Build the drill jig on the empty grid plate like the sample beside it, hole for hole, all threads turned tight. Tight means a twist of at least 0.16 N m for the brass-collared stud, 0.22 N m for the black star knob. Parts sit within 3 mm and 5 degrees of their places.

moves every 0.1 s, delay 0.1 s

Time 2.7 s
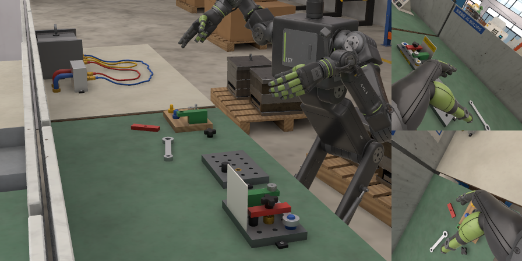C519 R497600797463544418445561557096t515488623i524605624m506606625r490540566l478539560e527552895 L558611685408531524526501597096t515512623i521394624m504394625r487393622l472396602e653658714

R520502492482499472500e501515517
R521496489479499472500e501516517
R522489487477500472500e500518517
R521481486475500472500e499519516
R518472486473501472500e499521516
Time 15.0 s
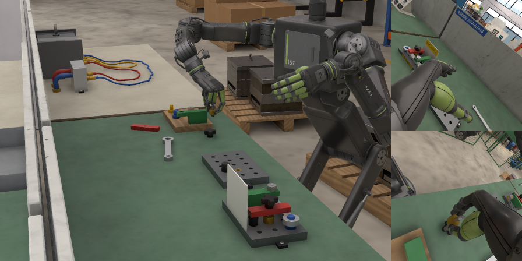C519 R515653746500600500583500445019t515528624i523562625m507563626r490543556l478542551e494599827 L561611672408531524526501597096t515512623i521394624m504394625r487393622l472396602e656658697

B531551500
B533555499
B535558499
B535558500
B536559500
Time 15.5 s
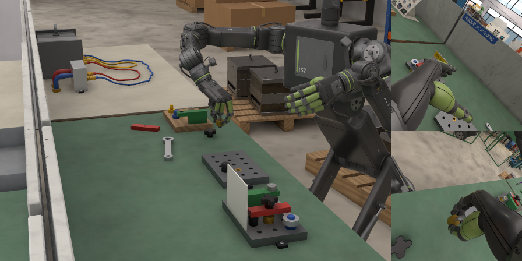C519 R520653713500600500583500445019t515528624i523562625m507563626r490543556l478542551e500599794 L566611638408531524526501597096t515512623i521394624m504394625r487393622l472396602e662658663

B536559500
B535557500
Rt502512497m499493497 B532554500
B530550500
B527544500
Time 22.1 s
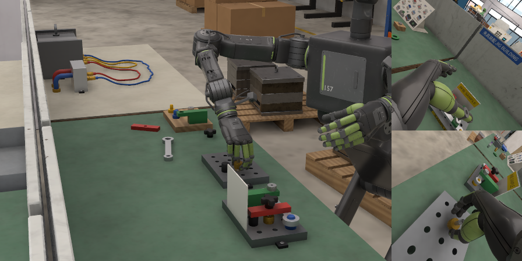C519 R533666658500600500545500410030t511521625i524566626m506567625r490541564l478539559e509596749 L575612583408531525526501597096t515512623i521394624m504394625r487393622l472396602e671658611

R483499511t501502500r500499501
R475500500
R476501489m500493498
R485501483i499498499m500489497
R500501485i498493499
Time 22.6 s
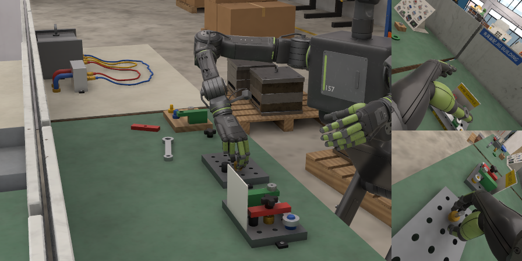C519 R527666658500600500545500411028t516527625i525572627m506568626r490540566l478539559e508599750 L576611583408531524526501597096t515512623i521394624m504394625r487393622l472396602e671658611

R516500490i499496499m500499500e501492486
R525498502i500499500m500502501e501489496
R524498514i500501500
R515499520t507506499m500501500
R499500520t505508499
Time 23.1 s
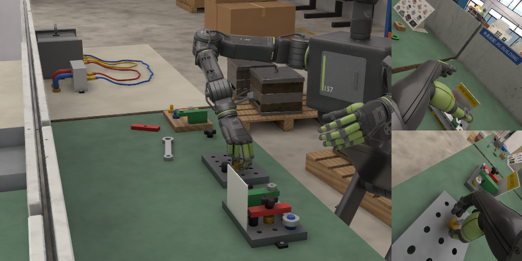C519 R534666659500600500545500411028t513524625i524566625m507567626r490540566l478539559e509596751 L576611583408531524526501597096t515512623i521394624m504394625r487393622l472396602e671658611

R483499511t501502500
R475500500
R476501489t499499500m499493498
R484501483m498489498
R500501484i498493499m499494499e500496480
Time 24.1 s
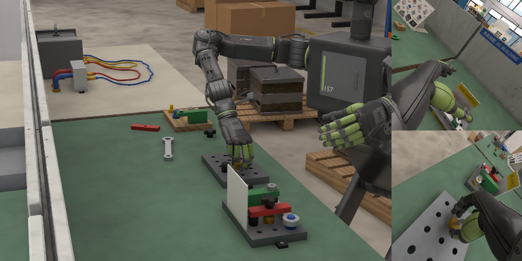C519 R534666659500600500545500411027t513524625i523566626m506566625r490540566l478539559e509595751 L576611583408531524526501597096t515512623i521394624m504394625r487393622l472396602e671658611

R483500511t501502500e500504512
R476500500
R476501489t499499500m499493499
R484502483m499489497
R500501484m500495499
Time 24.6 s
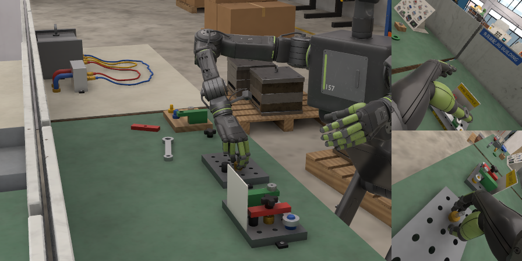C519 R527666658500600500545500411028t515527624i525572626m506568626r490540566l478539559e508598750 L576611583408531524526501597096t515512623i521394624m504394625r487393622l472396602e671658611

R516499490i499496499m500499500
R524498503i500499499m500502500
R524498514m500502500e501491509
R515498520t507506500i500501500e501494516
R499498519t505507500e501498517
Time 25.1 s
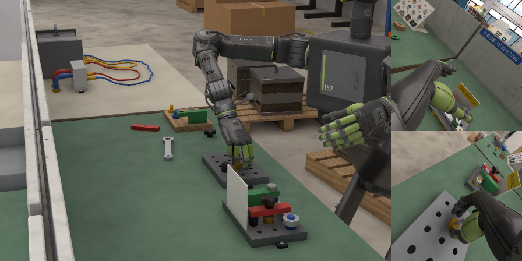C519 R534666659500600500545500411028t513524625i524566625m506567625r490540566l478539559e509595751 L576611583408531524526501597096t515512623i521394624m504394625r487393622l472396602e671658611

R483499510t501502500e500504512
R476501500
R476502490t499499500m499493499
R484501483m499489498
R500501484i499493499
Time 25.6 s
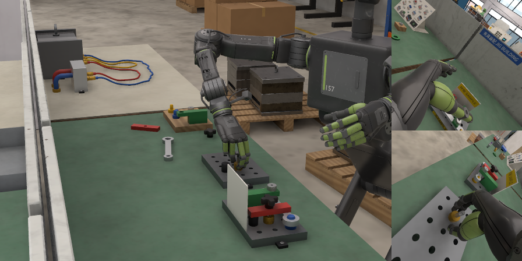C519 R527666658500600500545500411028t515527625i525572626m506568626r490540566l478539559e508598750 L576611583408531524526501597096t515512623i521394624m504394625r487393622l472396602e671658611

R516499490m500499500
R525499503i500499500m501502500
R524498513e501490507
R515499520t507506499m500501500
R499499519t506507499
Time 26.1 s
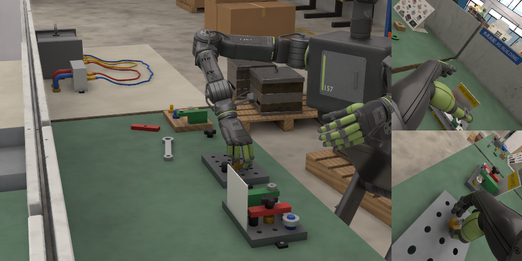C519 R534667659500600500545500411028t513524625i524566625m507567625r490540566l478539559e509595751 L576611583408531524526501597096t515512623i521394624m504394625r487393622l472396602e671658611

R483499511t502502500
R475500501t499500500
R476501489t499499500
R484501483m499489497
R500501484i498493499
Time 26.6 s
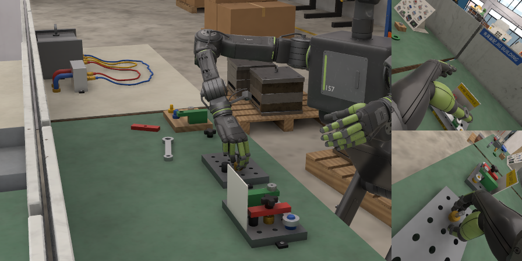C519 R527666658500600500545500411028t515527624i525572626m506568626r490540566l478539559e508598750 L576611583408531524526501597096t515512623i521394624m504394625r487393622l472396602e671658611

R516499490m500499500e501491485
R525499502i500499500m500501501e501489496
R524498513i500501500
R515499520t507507500
R499498520t505508500
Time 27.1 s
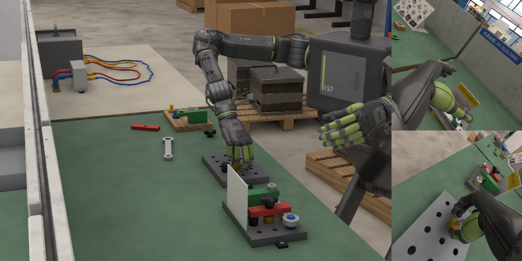C519 R534667659500600500545500411028t514524624i524566625m506566625r490540566l478539559e509595750 L576611583408531524526501597096t515512623i521394624m504394625r487393622l472396602e671658611

R483499511t501502500
R475501500
R476501489t499499500
R483501484t499499500m499490497
R490501488i499493499m500495498e500498486
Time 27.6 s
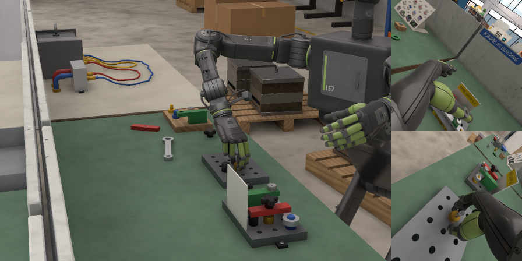C519 R527667658500600500545500411028t516527624i525572626m506568626r490540566l478539559e508598750 L576611583408531524526501597096t515512623i521394624m504394625r487393622l472396602e671658611

Rm500499500e500498494
Ri500499500m500501501
hold
R501499501m500501500
hold
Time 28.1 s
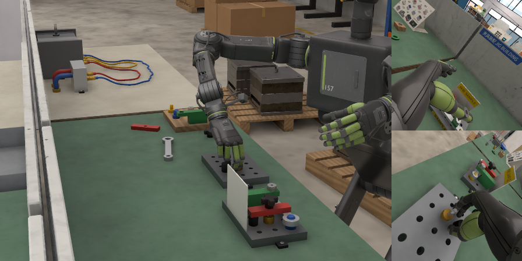C519 R525667656500600500544500410025t515527625i524566625m506566626r490540566l478539559e508598749 L576611583408531524526501597096t515512623i521394624m504394625r487393622l472396602e671658611

R506499498
R515498495
R522498498
R525498508
R520498517e501492512
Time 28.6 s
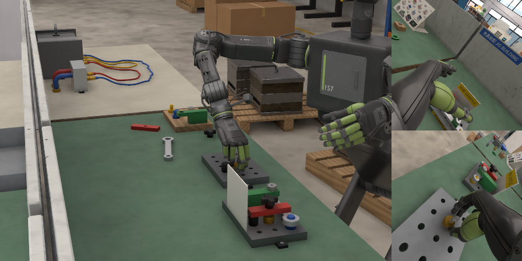C519 R530667655500600500544500410029t510523625i524566625m506567625r490540566l478539559e509596747 L576611583408531524526501597096t515512623i521394624m504394625r487393622l472396602e671658611

R508498522t509509499e501496518
R491499516t504505499e500502517
R479500506t501501500e500505507
R475501494t499499500e499508497
R479502485m499490497e499506486
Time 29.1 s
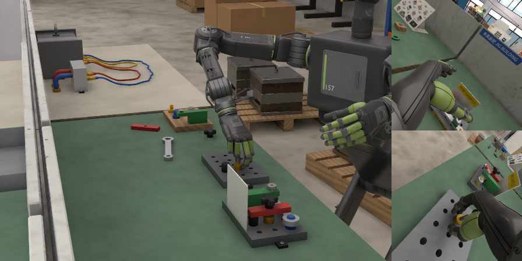C519 R530666661500600499545499411030t516527624i524569626m507575627r490540566l478539559e509596752 L576611583408531524526501597096t515512623i521394624m504394625r487393622l472396602e671658611

R491501483m500491497e499502482
R509500486i498494499m500498499e500498484
R521498496i500498500m500501501e501493491
R525499509i500499500
R521499518t505504500i500501500
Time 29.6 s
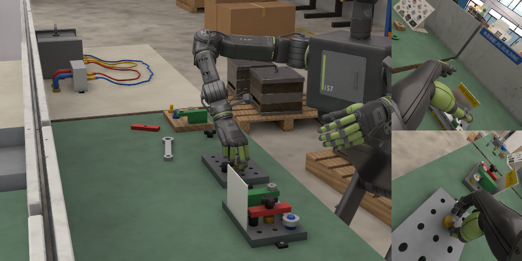C519 R530667655500600500544500410030t509522624i524566625m506566625r490540566l478539559e509595748 L575612583408531525526501597096t515512623i521394624m504394625r487393622l472396602e671658611

R508499521t508508500i500501500
R490499516t503504500
R478500506t500501500
R475501494
R479501485t499499500m499490497e499503484
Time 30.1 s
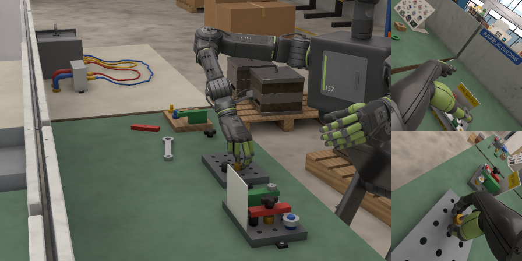C519 R530666661501600499545499411030t516528624i524569626m507576628r490540566l478539559e509597752 L576611583408531524526501597096t515512623i521394624m504394625r487393622l472396602e671658611

R491501483m499490497
R509500486i498493499m500498499
R522499496i500498499
R526497508m500502501
R520498518t505504500i500501500
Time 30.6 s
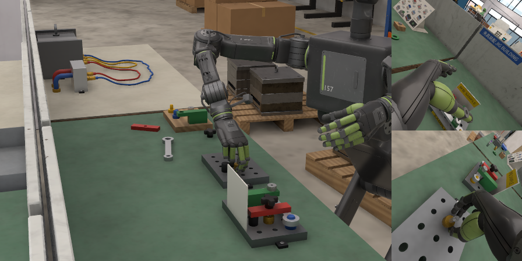C519 R531667655500600500544500410030t509521625i524566625m506566625r490540566l478539559e509595748 L575611583408531524526501597096t515512623i521394624m504394625r487393622l472396602e671658611

R507498521t508508500e501496517
R490500516
R478500505t500501500
R475500494
R479501485m499490498
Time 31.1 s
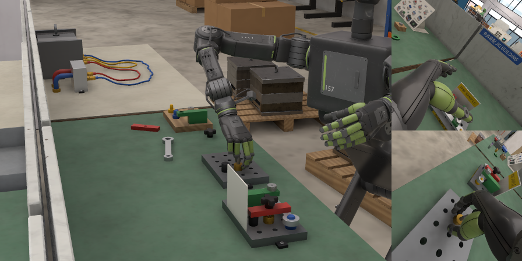C519 R530666661501600499545499411030t516527625i524569626m507575627r490540566l478539559e509596752 L576611583408531524526501597096t515512623i521394624m504394625r487393622l472396602e671658611

R492501483i499495499m500491497
R509500487i499494499m500498499
R521498496i500498500m500501500e501491492
R525498508e501489502
R521499517i500501500e501492511
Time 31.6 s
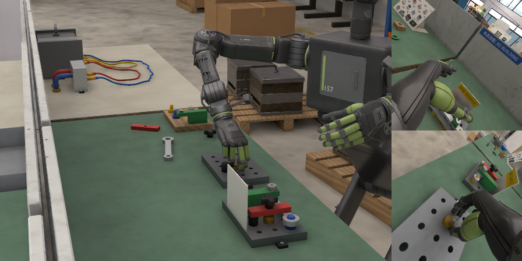C519 R531667656500600500544500410030t509522625i524566625m506566625r490540566l478539559e509594748 L575611583408531524526501597096t515512623i521394624m504394625r487393622l472396602e671658611

R508499521t508508499e501496516
R490499516t503504499e500504518
R478499506t501501499e499509510
R475501494t499499500e499507495
R478501484m498490498e499505485
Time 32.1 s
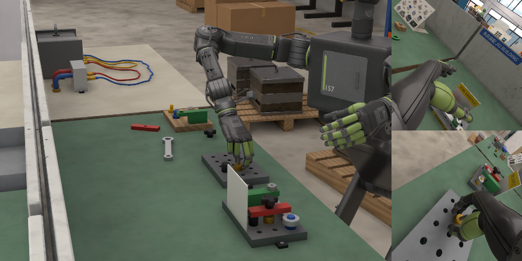C519 R530666661501600500545499411030t516528624i524568625m508576627r490540566l478539559e509595752 L576611583408531524526501597096t515512623i521394624m504394625r487393622l472396602e671658611

R490501482m499489497
R508500486i499494499m500497499
R521498496i500498500m500501500
R526498509
R521498518t505504500
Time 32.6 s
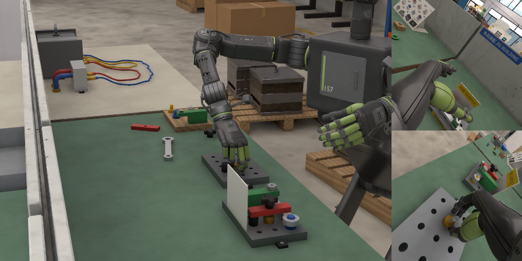C519 R529667655500600500544500410027t510523624i524566625m506565625r490540566l478539559e509595746 L575612583408531524526501597096t515512623i521394624m504394625r487393622l472396602e671658611

R508499521t509508500
R490499515e500502517
R478500506t501501500e500504507
R475500494t499499500
R479501484t499499500m499490498
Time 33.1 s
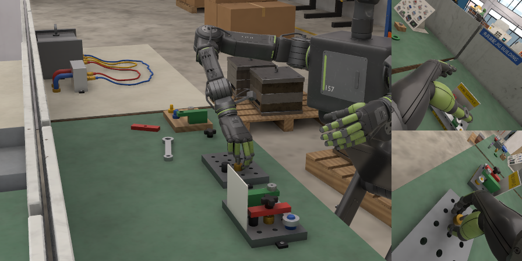C519 R530667661501600500545499411029t516528624i524567626m507576627r490540566l478539559e509595752 L576611583408531524526501597096t515512623i521394624m504394625r487393622l472396602e671658611

R490500482m500490498
R508500486i498495499m500497499
R521498496m500501500
R526498509
R520499518e501491511
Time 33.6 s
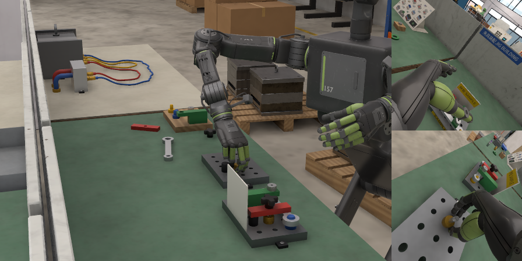C519 R530667655500600500544500410028t510523625i523566625m506565625r490540566l478539559e509595746 L575612583408531524526501597096t515512623i521394624m504394625r487393622l472396602e670658611

R508499522t510508499i500501500
R491499516t504505499
R478500506t501501500
R475500494t499499500
R478501484m498490498
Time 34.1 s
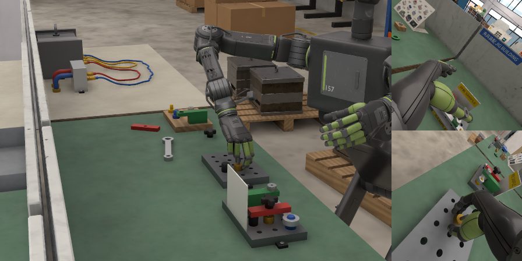C519 R530667661501600500545499411030t516528624i524568626m508576627r490540566l478539559e509595752 L576611583408531524526501597096t515512623i521394624m504394625r487393622l472396602e671658611

R490500482i499496499m499489497
R509500486i499494499m500497499e501493482
R522499496i500498500m500501500e501490492
R525498509e501491503
R520498518t505504500e501493512
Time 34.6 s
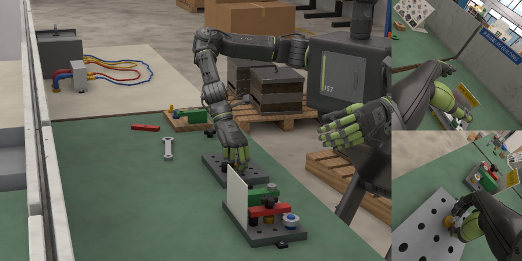C519 R530667655500600500544500410028t510523624i524566625m506565625r490540566l478539559e509594746 L575612583408531524526501597096t515512623i521394624m504394625r487393622l472396602e671658611

R508498521t510508500
R491499516
R478500506t501501500
R475501494t499499500
R479501484m499490498
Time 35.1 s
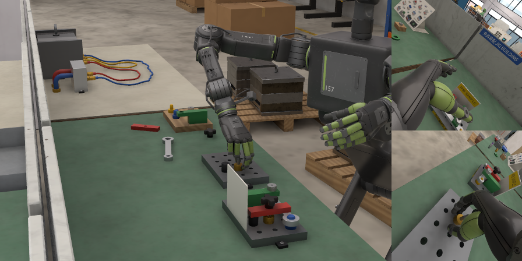C519 R531667662500600499545499411028t516528624i524566625m507575627r490540566l478539559e509594753 L576611583408531524526501597096t515512623i521394624m504394625r487393622l472396602e671658611

R490500486500497501500m499489498
R508500498500489500500m500497499
R516499506499484500500m500501500e500504497
R511499506499483500500e499507495
R504498502500487500500 Le500499501
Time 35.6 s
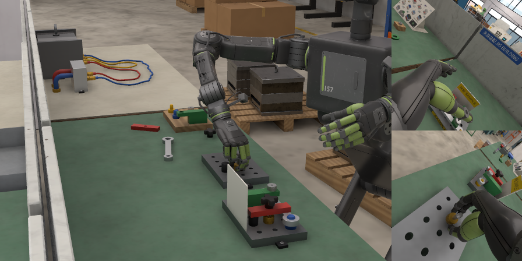C519 R530668658500600499559499419025t515527624i524567625m506566625r490540566l478539559e508598748 L576612583408531524526501597096t515512623i521394624m504394625r487393622l472396602e671658611

R500499500500493500500
hold
hold
hold
R501499501500496500500t500504500i500495500m500496500
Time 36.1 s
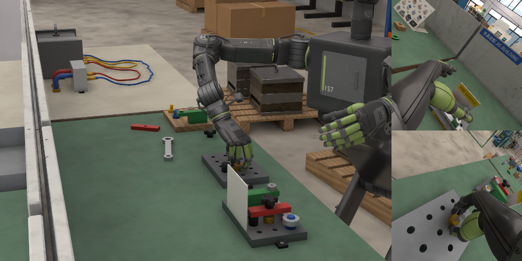C519 R530667658500600500566500425025t515527624i524566625m506567625r490540566l478539559e508600747 L576611583408531524526501597096t515512623i521394624m504394625r487393622l472396602e671658611

R501499501500492500500
R500499501500493500500t500504500i500495500m500496500
R500499501t500501500i500499500m501500500
Rt500511497i499495498m500496498r500500499
R501500501500502500500t501522493i498490496m500491496r500500497l501501498e500497499
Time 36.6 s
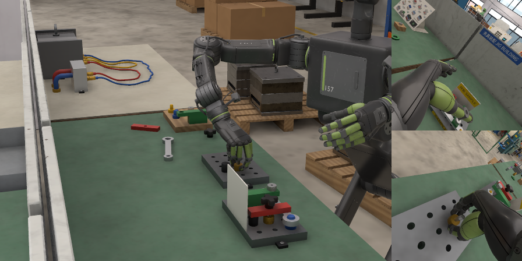C519 R530667658500600500572500431021t516528625i524563626m507565625r490540566l478539559e508601745 L576611583408531524526501597096t515512623i521394624m504394625r487393622l472396602e671658611

R500499501500511500500t502529489i498486495m499487494e500492505
R500499500500520500500r500500497l501501497
R500499500500525501500m499487495r500500497
R500499500500526501500l500500498e503476505
R499499500500527501500t507527490r500500497l500500498
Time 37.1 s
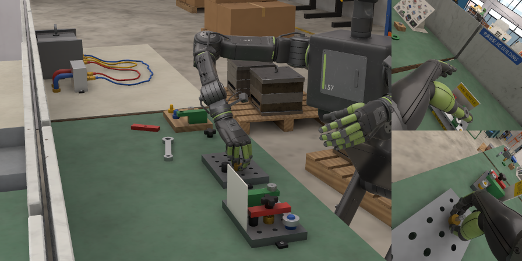C519 R531667659500600500550500413017t512530624i524560625m506564625r490540561l479540556e509594749 L576611583408531524526501597096t515512623i521394624m504394625r487393622l472396602e671658611

R498499500500527501500m499486494l500500498e504476500
R498499500500527500500e502487501
R498499500499525500500t511527490m499485494r500501497l500501498e500499503
R498498500499516501500
hold
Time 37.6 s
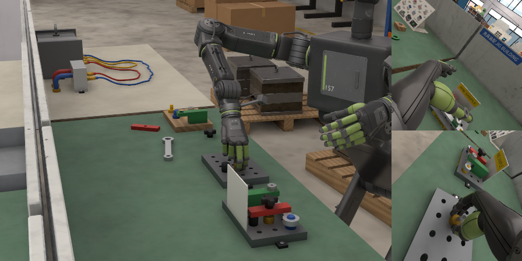C519 R531668658500600500507500400016t509531623i525559624m506564625r490541558l478541553e510588749 L576611583408531524526501597096t515512623i521394624m504394625r487393622l472396602e671658611

Rt514527489m499485493r500501499l500501498
hold
Rt512521493i498492497m500488495l500500499
Rt504507499i499497499m500496499l500500501
R498496500t500499500i500501500m500501500r500499500
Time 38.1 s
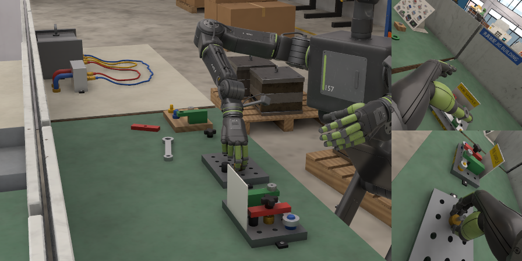C519 R531668658500600500506500400017t509530624i525559625m506565625r490542556l478541551e510588749 L576611583408531524526501597096t515512623i521394624m504394625r487393622l472396602e671658611

R498490501t500497500i500503500m500503500l500500501
R498483501t500495500i500505500m500505500
R499473501500501500500t503484500i501516500m500516500r500499504l501498503
R499466503500501500500t504486500i499517500m500512500l500499503
R495461515497502502500t505490500r499502505l501498505
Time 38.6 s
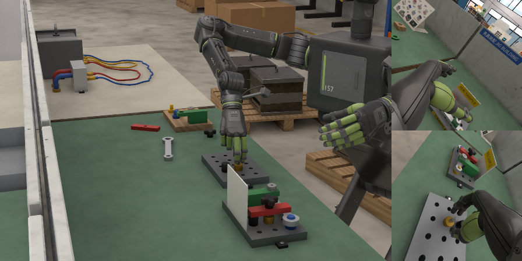C519 R530657658500600499504499400044t511517624i526574625m506578626r490540560l478540554e511584753 L576611583408531524526501597096t515512623i521394624m504394625r487393622l472396602e671658611

R490461529494503505500t503497500i498505500r500500505l500500503
R483468542491505508500l500500503
R478477548489507510500r500499503l500500502e518512568
R475485549490508511500r500500502
R474489548492508511500t501501500l501500501
